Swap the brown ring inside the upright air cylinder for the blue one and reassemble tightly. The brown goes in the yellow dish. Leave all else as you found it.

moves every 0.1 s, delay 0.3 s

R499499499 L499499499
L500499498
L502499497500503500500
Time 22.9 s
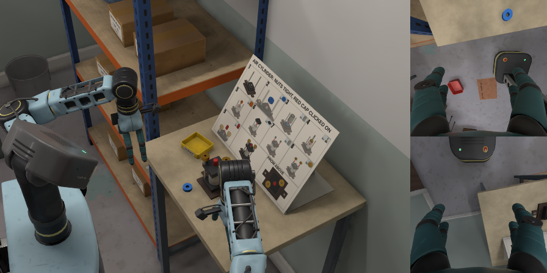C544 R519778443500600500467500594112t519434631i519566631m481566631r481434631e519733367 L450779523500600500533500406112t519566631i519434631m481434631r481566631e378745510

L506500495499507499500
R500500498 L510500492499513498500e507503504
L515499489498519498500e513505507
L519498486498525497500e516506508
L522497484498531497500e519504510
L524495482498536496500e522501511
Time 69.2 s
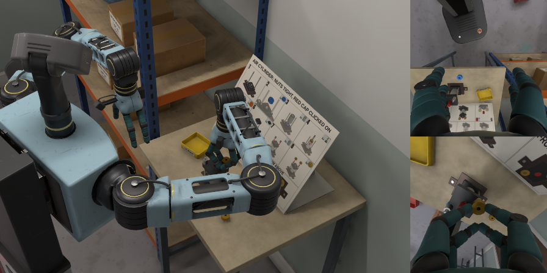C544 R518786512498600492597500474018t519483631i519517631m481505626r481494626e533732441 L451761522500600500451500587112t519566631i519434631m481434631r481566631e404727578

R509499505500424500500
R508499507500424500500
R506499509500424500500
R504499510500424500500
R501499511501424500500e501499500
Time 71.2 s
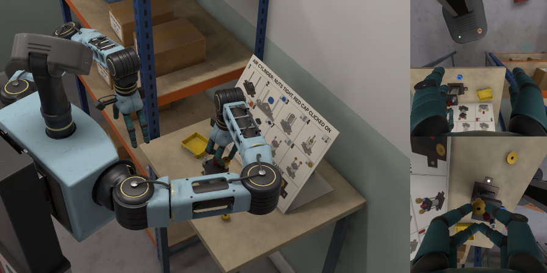C544 R515786519493600505445500416018t519483631i519517631m481505626r481494626e533732441 L451761522500600500451500587112t519566631i519434631m481434631r481566631e404727578

R501496503500528500500t500498500i500502500m500502500r500498500
R503494506500553500500t500496500i500504500m500504500r500496500
R506494507500567500500t500493500i500507500m500511502r500489502e501496501
R507496506500573500500t500492500i500507499m500514503r500487503e500495501
R509498505500575500500t500496500i500504499m500513503r500487503e500495501
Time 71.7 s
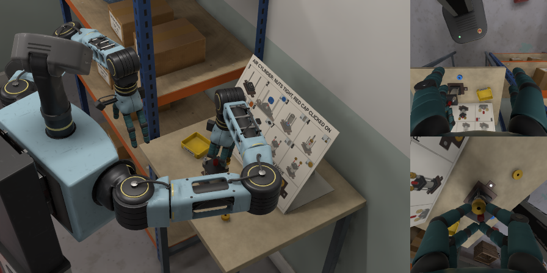C544 R515785518493600504448500415025t519480631i519521632m481508627r481492627e533732441 L451761522500600500451500587112t519566631i519434631m481434631r481566631e404727578

R509499503500576500500m500509502r500491502e500497500
R510500500500576500500i500499500m500506501r500494501e500499501
R510499497500576500500m500504501r500496501e500499500
R510499495500576500500e500499500
R508499493500576500500e500499501
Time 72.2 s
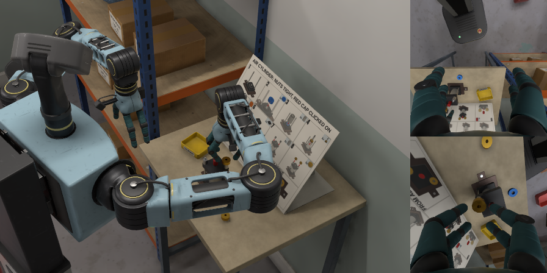C544 R519785521500600508400500506036t519474631i519526631m481523630r481477630e533730441 L451761522500600500451500587112t519566631i519434631m481434631r481566631e404727578

R506500492500576500500e500499501
R505500490500576500500e499498503
R502500489500576500500
R500499488499576500500
R497498489500576500500
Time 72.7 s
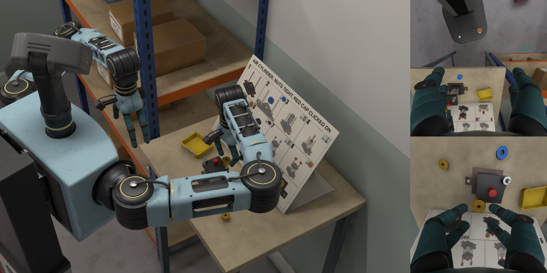C544 R523785518507600504460499592035t519474631i519525631m481525631r481475631e533730441 L451761522500600500451500587112t519566631i519434631m481434631r481566631e404727578

R495499489499576500500e500501501
R493500490500576500500e500501501
R492500492500576500500e499499501
R490500494500576500500
R489499496499576500500
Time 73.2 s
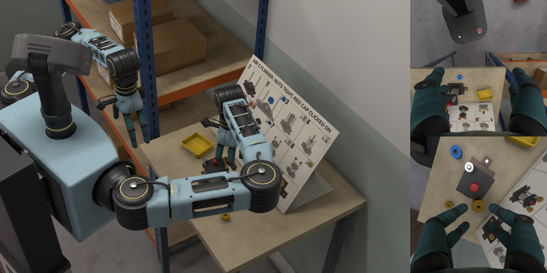C544 R523784514507600495555500583035t519474631i519525631m481525631r481475631e533730441 L451761522500600500451500587112t519566631i519434631m481434631r481566631e404727578

R488500498499576500500
R488503500500576500500e500503502
R489504502500571500500e500502500
R491503503500560500500e500501500
R494502503500543500500t499511500i500490500m500490500r500510500
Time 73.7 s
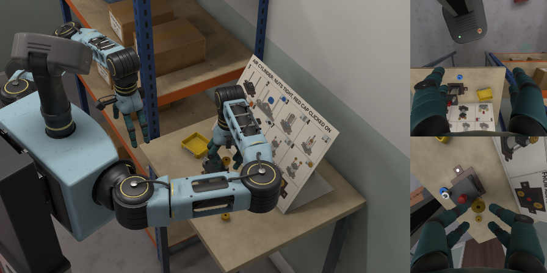C544 R518785512498600492597500478035t519474631i519525631m481525631r481475631e533731441 L451761522500600500451500587112t519566631i519434631m481434631r481566631e404727578

R496502501500524500500t499504499i500494499m500495499r500506499
Rt500503500i500496500m500497500r500503500
Rt500500501i500495500m500496500r500504500
R499500500t500499501
hold
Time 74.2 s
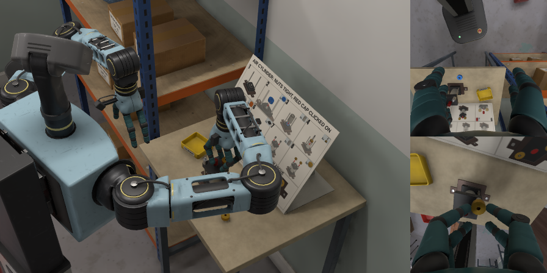C544 R516786513494600494568500427024t518479630i519520631m481520630r481481630e533732441 L451761522500600500451500587112t519566631i519434631m481434631r481566631e404727578

R499500500t500504499i500496499m500497499r500503499
Rt500511497i500486495m500489496r500511496
Rt500516494i500478490m500481491r500519491
R499500499500497500500t500516493i500476488m500481490r500520490
R501499498500485500500t500517494i500474488m500485493r500515493
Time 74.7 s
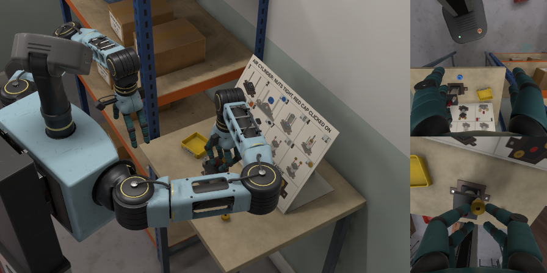C544 R516786513494600494568500427021t518481631i519518631m481514630r481486630e533732441 L451761522500600500451500587112t519566631i519434631m481434631r481566631e404727578

R503499497500470500500t500516494m500488495r500512495
R506499496500451500500
R508499496500437500500e500497502
R510499498500428500500e500496501
R510499499500425500500e500496501
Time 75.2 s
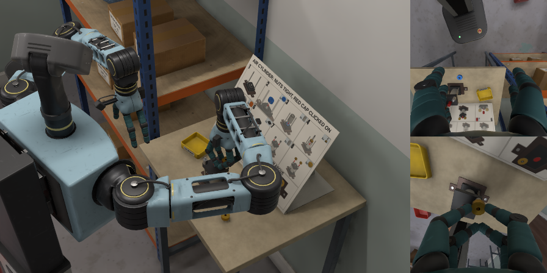C544 R517786512495600493586500449018t518482631i519517631m481506627r481495627e533732441 L451761522500600500451500587112t519566631i519434631m481434631r481566631e404727578

R510499502500424500500e500498501
R509499504500424500500e500498500
R508499506500424500500e500498500
R507499508501424500500e500499500
R504499509501424500500e500499500
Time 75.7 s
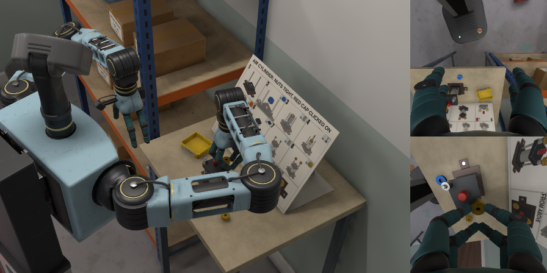C544 R521786512504600492586500551018t518482631i519517631m481506627r481495627e533731441 L451761522500600500451500587112t519566631i519434631m481434631r481566631e404727578

R502499510500424500500
R500499511500424500500
R497499510500424500500
R495499510501424500500e501501500
R493499508501424500500e501500500
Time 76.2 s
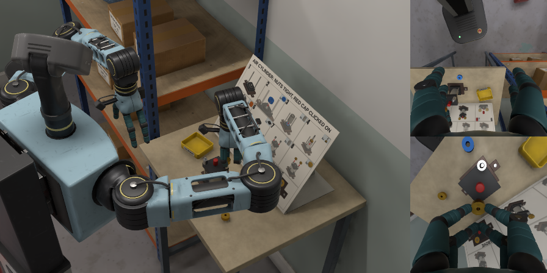C544 R523786516508600500494500600018t519482631i519517631m481506627r481495627e533730441 L451761522500600500451500587112t519566631i519434631m481434631r481566631e404727578

R491499507500423500500e501500501
R490499505500423499500e501501501
R489499503500424500500e500501501
R489499500501424500500e501501500
R489499498500424500500e500501500
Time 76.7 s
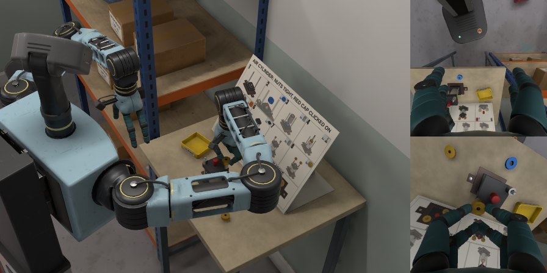C544 R521786520503600507408500539018t519483631i519517631m481506627r481495627e533731441 L451761522500600500451500587112t519566631i519434631m481434631r481566631e404727578

R489499495500424500500e500502501
R490499493500424500500e500502500
R492499492500426500500e500502500
R494499492500436500500e500501501
R496499493501452500500t500511496i500481493m500492496r500508496e500499501
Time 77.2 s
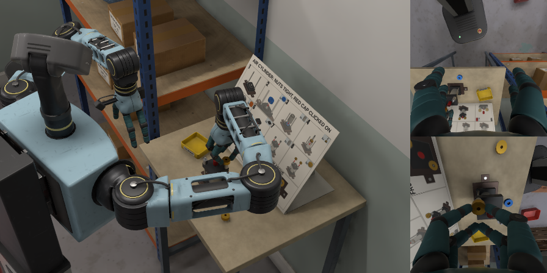C544 R516786520495600506423500436018t519483631i519517631m481506627r481495627e533731441 L451761522500600500451500587112t519566631i519434631m481434631r481566631e404727578

R498498497500483500500t500503499i500494498m500498499r500502499e500499500
R500497502500515500500t500499500i500501500m500501500r500499500
R503495505500544500500t500497500i500503500m500503500r500497500
R505494507500562500500t500495500i500505500m500507501r500493501
R507495507500572500500t500491500i500508499m500514502r500486502e500497499
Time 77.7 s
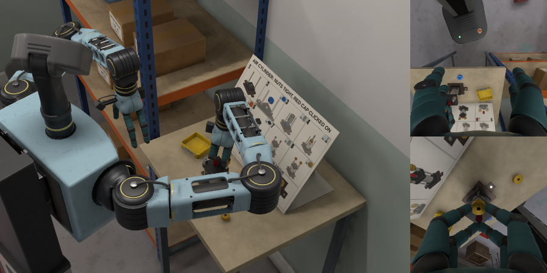C544 R515786518492600503467500406021t518482631i519518631m481507628r481494628e533731441 L451761522500600500451500587112t519566631i519434631m481434631r481566631e404727578

R508497506500575500500t500495500i500506499m500514502r500485502e500496500
R509499504500576500500i500503499m500512502r500488502e500496500
R510499501500576500500m500507502e500497500
R510499498500576499500r500496501e500497500
R510499496500576500500i500500501m500502501e500499501
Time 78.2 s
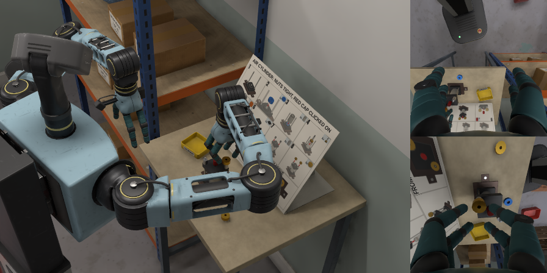C544 R518784520498600508403500476036t518474631i519526631m481521630r481479630e533730441 L451761522500600500451500587112t519566631i519434631m481434631r481566631e404727578

R509500494500576500500e500499501
R507500492500576500500m500501500e500500501
R505500491500576500500e499498503
R503500489500576500500
R501499489500576500500
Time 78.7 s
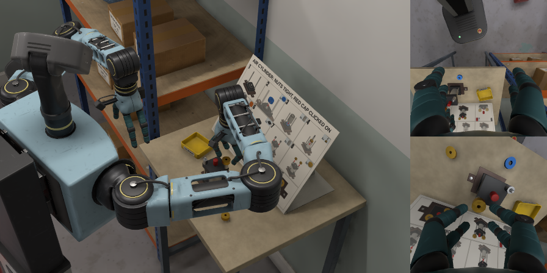C544 R522784519506600506434500576036t518474631i519526631m481525631r481475631e533729441 L451761522500600500451500587112t519566631i519434631m481434631r481566631e404727578

R499499488500576500500
R496499489500576500500e500501501
R494499489500576500500e500500501
R492499491499576500500e499498503
R490500493499576500500e500501501
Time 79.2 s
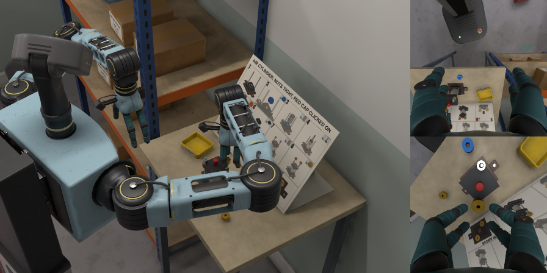C544 R523784515508600498527500596036t518474631i519526631m481525631r481475631e533729441 L451761522500600500451500587112t519566631i519434631m481434631r481566631e404727578

R489500495500576500500e500502501
R488500497500576500500e499502501
R488502499500576500500e500503501
R488504501500574500500e500504500
R491503503500564500500e500503500
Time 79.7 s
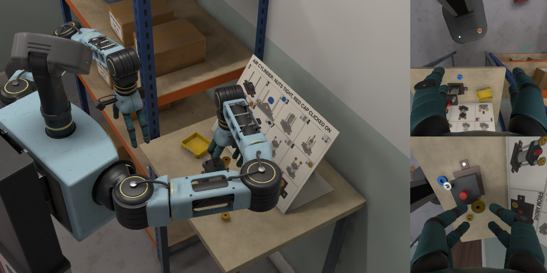C544 R519784512501600492600500508036t518474631i519526631m481525631r481475631e533730441 L451761522500600500451500587112t519566631i519434631m481434631r481566631e404727578

R493503503500550500500t500507500i500494499m500493500r500506500e500502501
R495502502500531500500t500511500m500490500r500510500
R497502501i500494500m500495500r500506500
R498501500500505500500t500499500i500495500m500495500r500504500
Ri500499500m500497500r500503500
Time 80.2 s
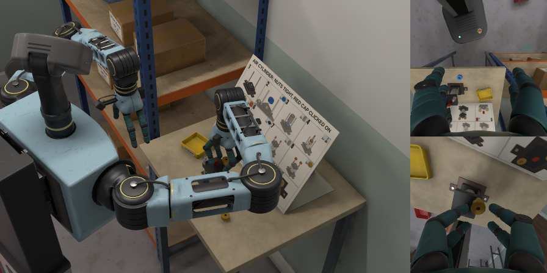C544 R516786513494600494571500430027t518480631i519522631m481521631r481479631e533731441 L451761522500600500451500587112t519566631i519434631m481434631r481566631e404727578

Rt500507498i500491497m500490497r500509497
Rt500515495i500482493m500483493r500517493
Rt500519493i500477490m500478489r500521490
Rm500484491r500516492
R501499498500491500500i500476490m500488494
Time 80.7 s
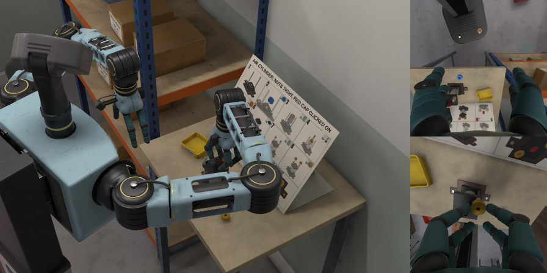C544 R515786513494600494568500427021t518482631i519519631m481510629r481490629e533731441 L451761522500600500451500587112t519566631i519434631m481434631r481566631e404727578

R503499497500478500500
R505499496500460500500
R508499496500444500500
R509499496500432500500e501498501
R511499498500426500500e500497500
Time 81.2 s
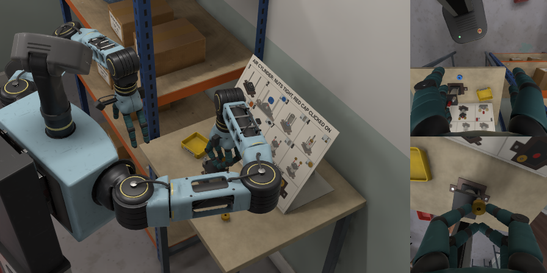C544 R516786512495600493582500443019t519483630i519518630m481506627r481494627e533731441 L451761522500600500451500587112t519566631i519434631m481434631r481566631e404727578

R511499500501424500500e500496500
R510499503500424500500e500498500
R509499505500424500500e500498500
R508499507500424500500e500498500
R506499509500424500500e500498500
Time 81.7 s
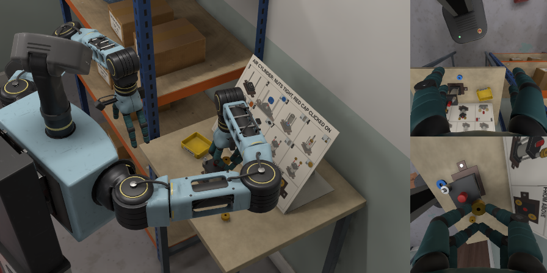C544 R521786512503600492591500541019t519483630i519518630m481505627r481494627e533730441 L451761522500600500451500587112t519566631i519434631m481434631r481566631e404727578

R504499510500424500500e500499500
R501499511501424500500e500499500
R499499511501424500500
R496499510501424500500
R494499509500424499500
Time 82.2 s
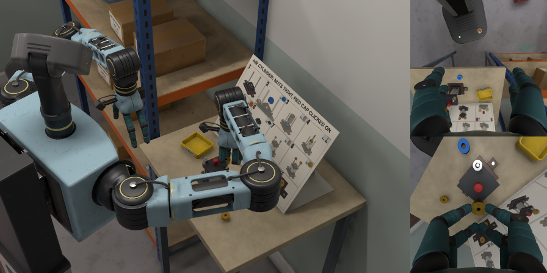C544 R523786516508600499504500600019t519483630i519518630m481505627r481494627e533730441 L451761522500600500451500587112t519566631i519434631m481434631r481566631e404727578

R492499508500424499500e499500502
R490499506500424500500e500500500
R489499504500424500500e500500500
R488499502500424500500e500502501
R488499499500424500500e501503501
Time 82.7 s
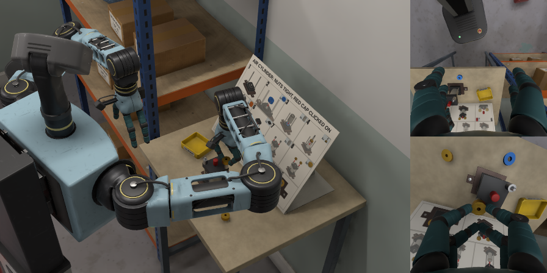C544 R522786520505600507419500558019t519483630i519518631m481505627r481494627e533730441 L451761522500600500451500587112t519566631i519434631m481434631r481566631e404727578

R488499497500424500500e501503501
R489499494500424500500e500502501
R490499492500424500500e500501501
R493499491500430500500e500501501
R495499492500441500500t500515494i500478490m500489494e500501501
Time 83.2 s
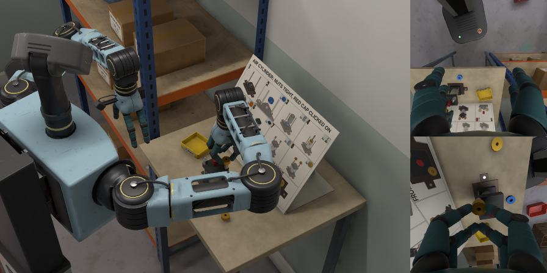C544 R516786520496600507417500445019t519483630i519518631m481505627r481494627e533731441 L451761522500600500451500587112t519566631i519434631m481434631r481566631e404727578

R497498495500468500500t500507498i500489497m500495498r500505498
R499497499500499500500t500499500i500501500m500501500r500499500
R502495503500531500500t500498500i500502500m500502500r500498500
R504493506500554500500t500496500i500504500m500504500r500496500
R506494507500568500500t500493500i500507500m500512502r500488502e500497499
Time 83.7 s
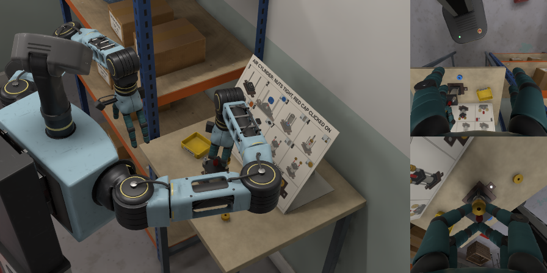C544 R515786518492600502470500404021t519482631i519519631m481506627r481494627e533731441 L451761522500600500451500587112t519566631i519434631m481434631r481566631e404727578

R507496506500574500500t500492500i500507500m500514503r500486503e500496500
R509499505500576500500t500496500i500503500m500513503r500487503e500496500
R510499503500576500500m500509502r500491502e500497500
R510499500500576500500m500506501e500498500
R510499497500576499500r500497501e500498500
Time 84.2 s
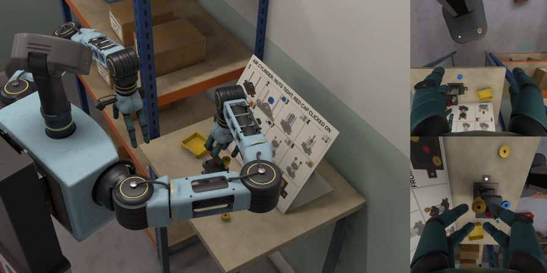C544 R517784520496600507411500455036t519474631i519526631m481518629r481482629e533730441 L451761522500600500451500587112t519566631i519434631m481434631r481566631e404727578

R509499495500576499500r500498501e500498500
R508500493500576500500e500498501
R506500492500576500500e500499501
R504500490500576500500e500499500
R502499489500576500500e499498503
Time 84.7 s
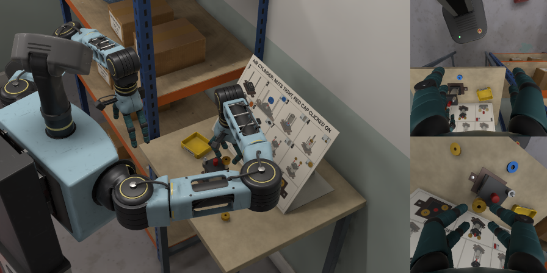C544 R522784519506600506426500568036t519474631i519526631m481525631r481475631e533729441 L451761522500600500451500587112t519566631i519434631m481434631r481566631e404727578

R500499488500576500500e500500500
R498499488500576500500e500501500
R495499489500576500500e500500500
R493500490500576500500e500501501
R491499492499576500500e500501501
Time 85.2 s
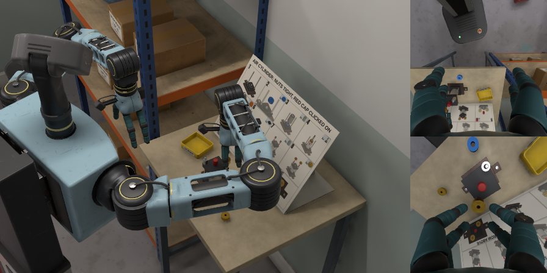C544 R523784515508600498527500596036t519474631i519526631m481525631r481475631e533728441 L451761522500600500451500587112t519566631i519434631m481434631r481566631e404727578

R490499494499576500500e500501502 Le499498500
R488500496500576500500e500502501
R488501499500576500500e500503500
R488503501500576500500e500503500
R489504503500569500500e500502500
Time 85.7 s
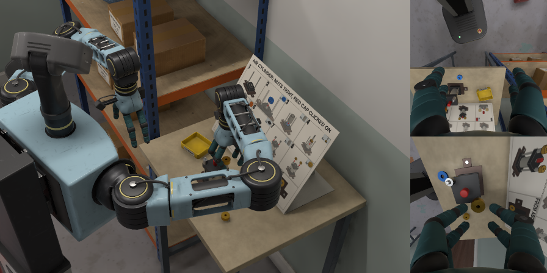C544 R520784512502600492596500530036t519474631i519526631m481525631r481475631e533728441 L451761522500600500451500587112t519566631i519434631m481434631r481566631e404727578

R491503503500558500500i500498500r500502500e500501500
R494502502500541500500t500511500i500489500m500490500r500505500
R497502501r500505500
R498502500500509500500t500505500i500494500m500496500r500505500
Rt500499500i500499500m500496500r500505500
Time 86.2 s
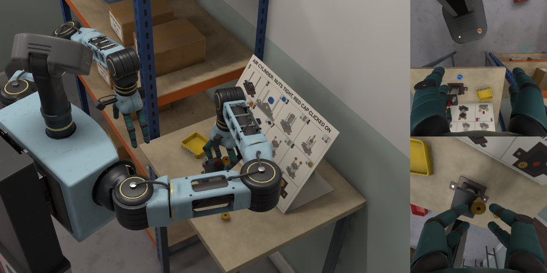C544 R516785513495600494577500436035t519474631i519525631m481525631r481476631e533729441 L451761522500600500451500587112t519566631i519434631m481434631r481566631e404727578

Rr500505500
Rt500506498i500491497m500493498r500506498
Rt500512496i500482493m500486494r500514494
Rt500517494i500474489m500479490r500521490
R499499499500497500500t500517494i500475488m500482491
